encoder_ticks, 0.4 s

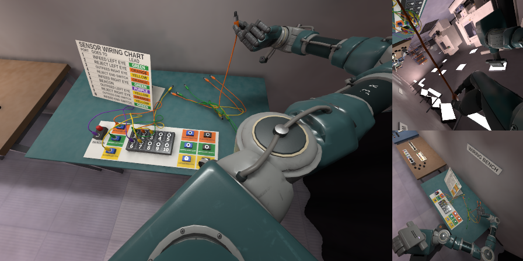R joints 76 111 -98 84 22 95 -34, 352 -488 432, 86 35 36, -37 93 -2, 3, tips 14 34 124, 16 57 126, 7 45 63, -10 43 56, -22 42 51. Torso joints 829. Base. Head -44 64. Camera 95 -50 669, 32 -30 -90, -70 -72 0
2917,3306,930,3006,2303,3124,1660,3,14,34,124,16,57,126,7,45,63,-10,43,56,-22,42,51,829,0,0,2048,1546,2775

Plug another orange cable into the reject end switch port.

2954,3335,981,3054,2369,3088,1641,0,18,62,112,22,29,112,7,45,63,-10,43,55,-21,42,51,829,0,0,2048,1547,2774
